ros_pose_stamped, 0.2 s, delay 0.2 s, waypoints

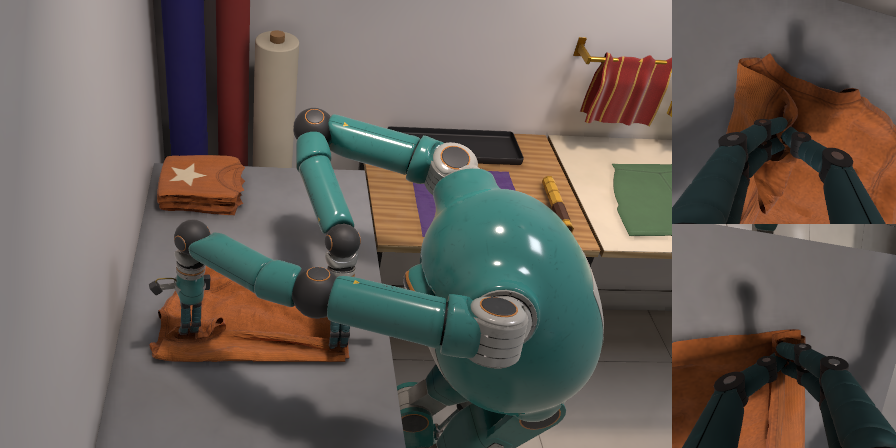R 320 24 31, -2 37 -93, -2 93 37, 0, tips 0 -5 146, 12 0 145, -12 3 146. L 646 -7 35, 7 13 -99, 26 -96 -11, 0, tips 0 5 146, 12 -4 147, -12 -3 147. Base. Camera 484 1099 1290, -9 -76 -65, -100 5 9
right_pose: {position: {x: 0.3196, y: 0.0236, z: 0.0306}, orientation: {x: 0.012, y: -0.982, z: -0.190, w: 0.006}}
right_gripper: {position: 0.0000}
right_thumb: {thumb_x: 0.0000, thumb_y: -0.0050, thumb_z: 0.1456}
right_index: {index_x: 0.0115, index_y: 0.0003, index_z: 0.1446}
right_middle: {middle_x: -0.0115, middle_y: 0.0029, middle_z: 0.1458}
left_pose: {position: {x: 0.6461, y: -0.0073, z: 0.0352}, orientation: {x: -0.989, y: -0.131, z: -0.043, w: 0.061}}
left_gripper: {position: 0.0000}
left_thumb: {thumb_x: 0.0000, thumb_y: 0.0051, thumb_z: 0.1461}
left_index: {index_x: 0.0115, index_y: -0.0044, index_z: 0.1474}
left_middle: {middle_x: -0.0115, middle_y: -0.0032, middle_z: 0.1468}
base: {forward: 0.0000, left: 0.0000, turn_left: 0.000}

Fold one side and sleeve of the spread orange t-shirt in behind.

right_pose: {position: {x: 0.3193, y: 0.0177, z: 0.0331}, orientation: {x: 0.012, y: -0.990, z: -0.139, w: 0.006}}
right_gripper: {position: 0.0440}
right_thumb: {thumb_x: 0.0000, thumb_y: -0.0329, thumb_z: 0.1448}
right_index: {index_x: 0.0115, index_y: 0.0306, index_z: 0.1460}
right_middle: {middle_x: -0.0115, middle_y: 0.0314, middle_z: 0.1463}
left_pose: {position: {x: 0.6456, y: -0.0142, z: 0.0371}, orientation: {x: -0.992, y: -0.114, z: -0.036, w: 0.050}}
left_gripper: {position: 0.0377}
left_thumb: {thumb_x: 0.0000, thumb_y: 0.0294, thumb_z: 0.1456}
left_index: {index_x: 0.0115, index_y: -0.0283, index_z: 0.1470}
left_middle: {middle_x: -0.0115, middle_y: -0.0284, middle_z: 0.1464}
base: {forward: -0.0009, left: 0.0001, turn_left: 0.000}
